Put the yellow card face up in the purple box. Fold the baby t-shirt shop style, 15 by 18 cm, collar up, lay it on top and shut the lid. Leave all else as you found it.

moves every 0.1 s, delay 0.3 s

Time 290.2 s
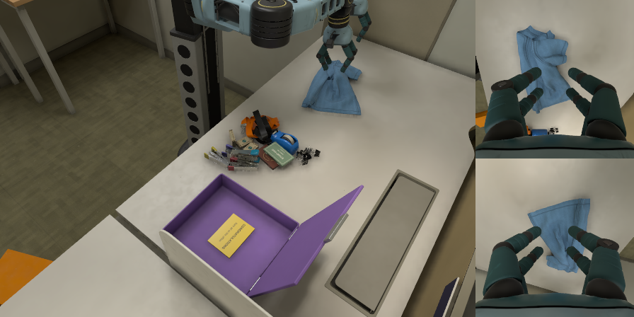C550 R580662481515599492412517545036t518474631i519526631m481527631r481474631e519599430 L603662525515599492588483456036t519526631i519474631m481474631r481526631e595609605

R498525546504500506500t500504500i500495500m500496500r500505500 L520532495503500506500t500495499i500507498m500508498r500492498
R497524545504500506500t500504500i500495500m500496500r500505500 L519532494503500506500t500499500i500501500m500502500r500498500
R497524545504500506500t500504500i500495500m500496500r500505500 L519532495503500505500t500499500i500501500
R498525541504500505500t500504500i500495500m500496500r500505500 L517531495503500505500
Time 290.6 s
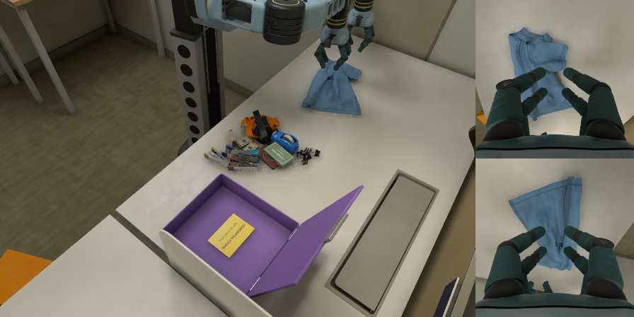C550 R580670495508600495411509545025t518480631i519521631m481522631r481480631e527601437 L609672523507600496589492455023t519519631i519480631m481481631r481519631e596612602

R499526530t500504500i500495500m500496500r500505500 L511527497m500499500
R499527517501500501500t500504500i500495500m500496500r500505500 L505524498
R499528508t500504500i500495500m500496500r500505500 L501522499
R500528505t500504500i500495500m500496500r500505500 L500521499
